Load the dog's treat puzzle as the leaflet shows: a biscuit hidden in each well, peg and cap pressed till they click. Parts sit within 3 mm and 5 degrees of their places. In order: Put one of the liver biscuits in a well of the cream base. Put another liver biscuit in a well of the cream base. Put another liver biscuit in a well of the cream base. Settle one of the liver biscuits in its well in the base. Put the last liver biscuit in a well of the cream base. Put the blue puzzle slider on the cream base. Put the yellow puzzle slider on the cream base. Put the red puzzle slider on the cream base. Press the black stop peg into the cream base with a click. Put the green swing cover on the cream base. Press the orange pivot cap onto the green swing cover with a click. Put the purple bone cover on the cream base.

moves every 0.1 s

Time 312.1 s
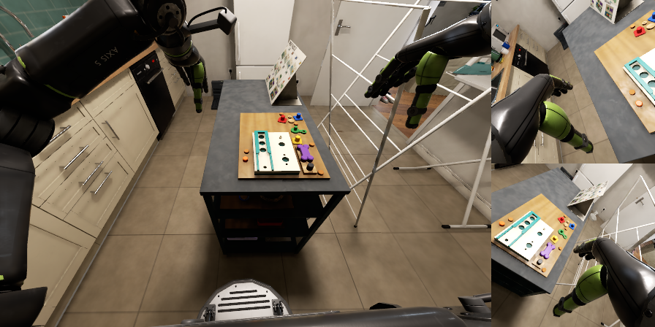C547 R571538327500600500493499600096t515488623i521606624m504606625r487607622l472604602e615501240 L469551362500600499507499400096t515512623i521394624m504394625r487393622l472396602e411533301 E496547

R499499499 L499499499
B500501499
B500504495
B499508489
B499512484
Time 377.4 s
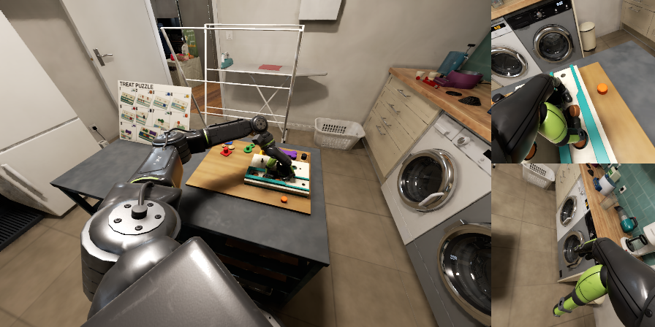C542 R619540241500600501570500571096t515488623i521606624m504606625r487607622l472604602e584502150 L530618357491593464403500522014t517474606i517433608m506456574r490460566l479461560e447572347 E545542

Li500505500
Lt500499500i500505500
Lt500499500i500505500
Lt500497500i501505500
Lt500496500i501505500
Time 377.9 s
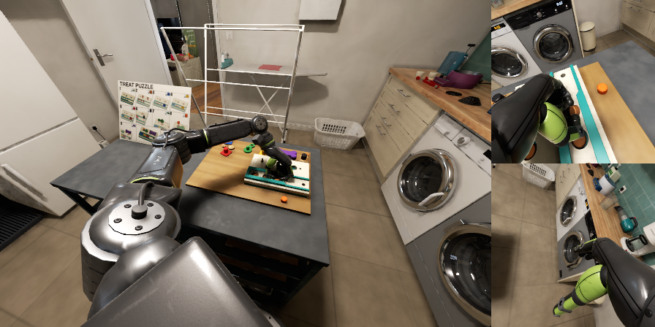C542 R619540241500600501570500571096t515488623i521606624m504606625r487607622l472604602e584502150 L530618357491593464403500522008t518471606i518439608m506457574r490460566l479461560e447572347 E545542

Lt500496500i501505500
Lt500499499i500502499
Lt499498498i500503497m500500497r500500497l500500497
Lt500498498
Lt500496499i501504498m500500497r500500497
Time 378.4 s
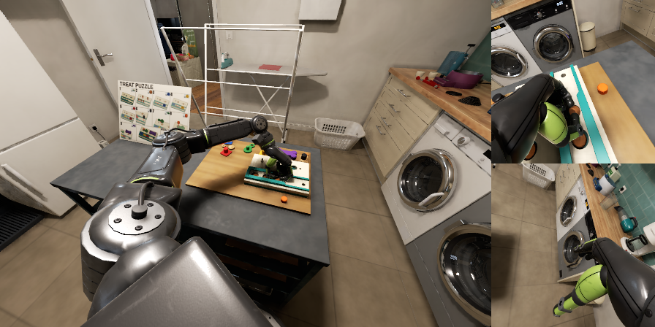C542 R619540241500600501570500571096t515488623i521606624m504606625r487607622l472604602e584502150 L530618357491593464403500522005t518469606i518441607m506456572r490460564l479461558e447572347 E545542

L499499499502500500500m500500497r500500497l501500498
L499497499505500499500i500502500m500500497r500500497l501499498
L498496499510500498500i500502500m500500497l500500498
L498496500515500496500m500500497r500499498l500499498
L499497499518500496500t500499500i500502500
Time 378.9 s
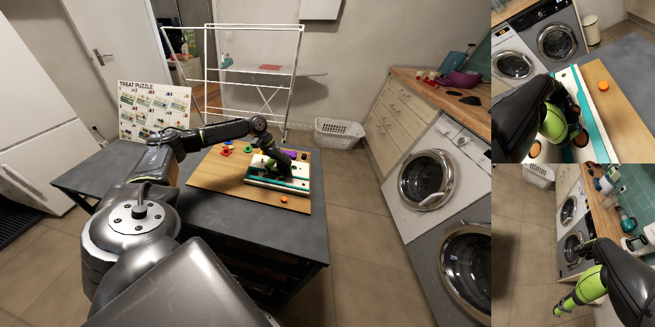C542 R619540241500600500570500571096t515488623i521606624m504606625r487607622l472604602e584502150 L530617357494597477403499522001t518466605i519445606m506456568r490460560l479460555e443570346 E545542

L499498498519500496500t500496501i500503502m500500507r500500506l500501505
L499499498518500496500
L499499497518500495500t500496501i500503501
L499500497518500496500t500499499i500501499m500500502l500500501
L499501498518500496500t500498498i500502498m500500497r499500498l500499498
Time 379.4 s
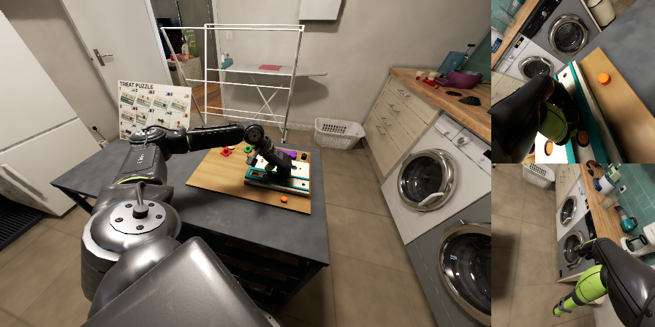C542 R619540241500600501570500571096t515488623i521606624m504606625r487607622l472604602e584502150 L530617358502599512402499522000t518463607i519447608m506457574r491460566l479461560e434567344 E545542

L499502498518500496500r500500497l501500497
L499501498516500496500t500497498i500503499l501500497
L499501498510500497500t500497499m500500497r500500497l501500498
L500501499i500502500l500500498
Lt500501501i499497501m500500499r500500499l500500499
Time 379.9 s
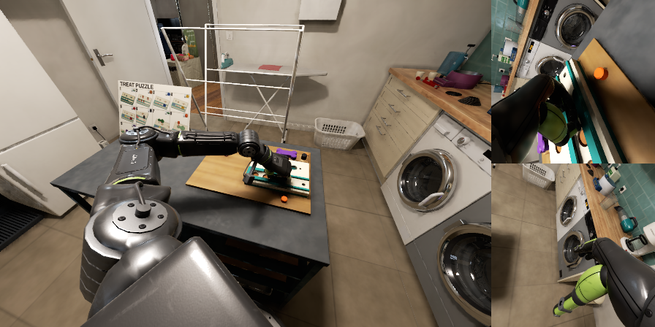C542 R619539241500600501570500571096t515488623i521606624m504606625r487607622l472604602e584502150 L530617358507594534402500522000t517463606i519449606m507456570r490460562l479461556e430566342 E545542

Lt500508501i498488502m500500502r500500502l500500502
Lt500513501i498483501m500499503l500500504
Li498485500m500500502
Lt500507501i499491500m500500502r500500502
Lt500503500m500501502
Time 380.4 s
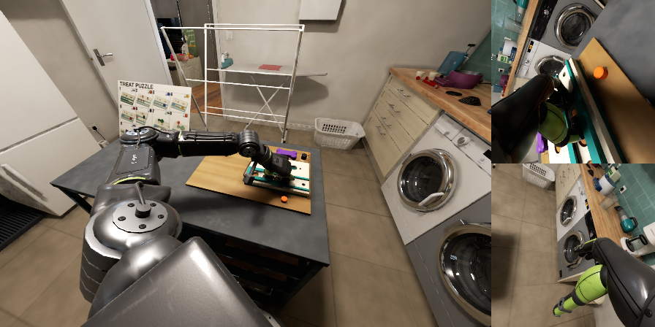C542 R619540241500600501570500571096t515488623i521606624m504606625r487607622l472604602e584502150 L530618358507594533402500522016t517475607i517431607m507456572r490460564l479461559e430567342 E545542

Lr500500502
L500498500
L500494500499500501500
L500489500496500501500
L500489501491500502500
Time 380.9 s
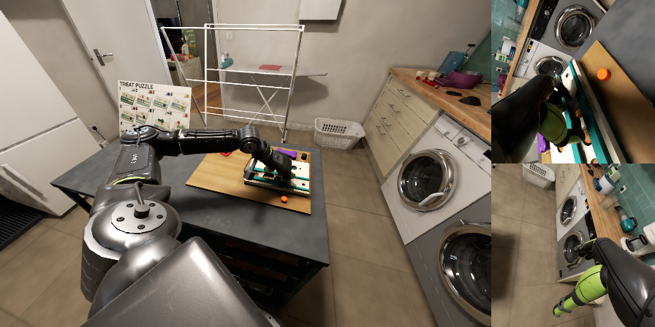C542 R619540241500600501570500571096t515488623i521606624m504606625r487607622l472604602e584502150 L530615358506595529402499522018t517476607i517430608m507457574r490460566l479461559e430566342 E545542

L500492501487500503500
L500493501484500504500
L500494501483500504500
L501495501486500503500
L500496500491500502500
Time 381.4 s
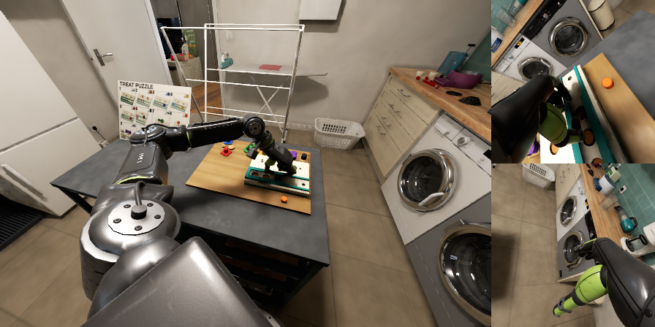C542 R619540241500600501570500571096t515488623i521606624m504606625r487607622l472604602e584502150 L530612358501600504402500522018t517476606i517430608m507457574r490460566l479461559e436567344 E545542

L500498499495500501500
hold
hold
L499499500
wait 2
L498506501t500498499i500502499
L496513502500500501500t500496499i500504499m500500498r500499498l500500498
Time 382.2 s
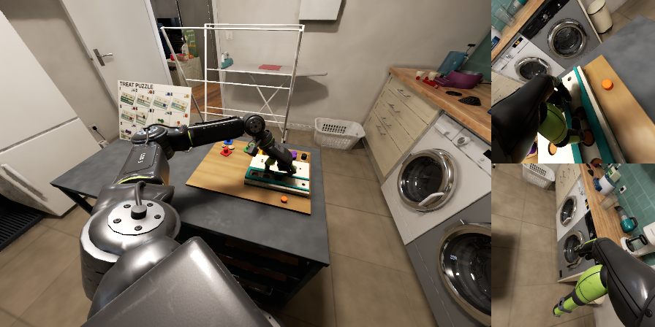C542 R619540241500600501570500571096t515488623i521606624m504606625r487607622l472604602e584502150 L530613358500600500402500522018t517476606i517430608m507457574r490460566l479461559e436567345 E545542

L496514501t500499500i500501500m499500500r499500500l501500500
L498510500t500497499i500503499m500500499r500500499l500500499
L499508500t500501500i500501500m500500501r500500501l500500501
L500506500t500498499i500503499m500500499r500500499l500500499
L500503499t500501501i500500501m500500501r500500501l500500501
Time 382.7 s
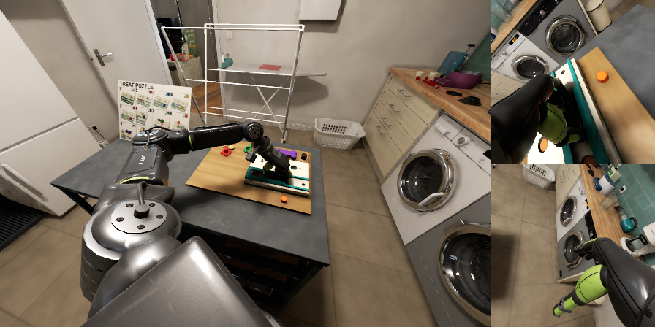C542 R619540241500600501570500571096t515488623i521606624m504606625r487607622l472604602e584502150 L529619358499600500403499522013t517473605i517434607m506457573r490460565l479461559e436569344 E545542

Lt500498500i500502500m500500499r500500499l500500499
Lt500496500i500503500m500500497r500500497l501500497
Li501504499l501499497
Lt501496499m500500497r500500497
Li501503499m500500497r500500497l500499498
